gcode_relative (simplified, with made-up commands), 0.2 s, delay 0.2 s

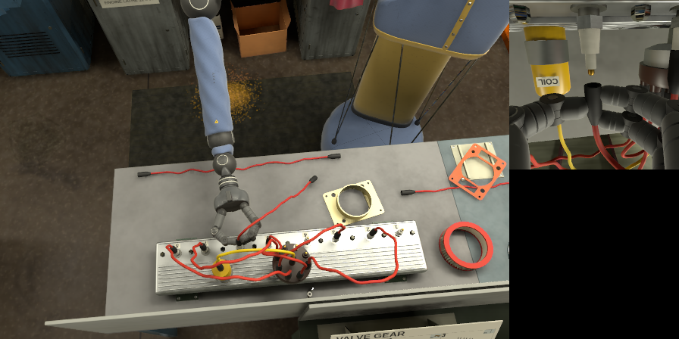R 984 -361 155, 85 52 0, -52 85 9, 9, tips 0 -17 157, 15 14 159, -15 15 159. Base. Camera 1238 -182 1350, -38 -17 -91, -34 94 -3

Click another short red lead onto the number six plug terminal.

G91 G1 X0.0 Y0.0 Z0.0 A0.0 B0.0 C0.0 S0.0
